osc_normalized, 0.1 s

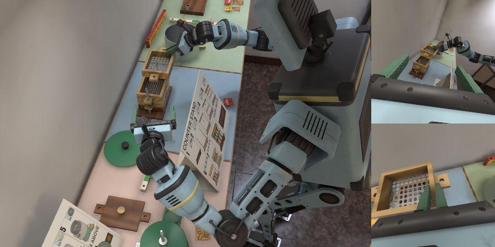R 710 -105 242, 76 24 -61, 29 -96 -1, 12. L 504 342 394, 50 -85 -13, -85 -51 8, 110. Base. Camera 77 925 1220, 29 -55 -78, -89 -46 -1

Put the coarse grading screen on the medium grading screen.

[0.039, 0.074, -0.031, 0.000, 0.000, 0.000, 0.99, 0.000, 0.000, 0.000, 0.000, 0.000, 0.000, -1.00, 0.000, 0.000, 0.000]
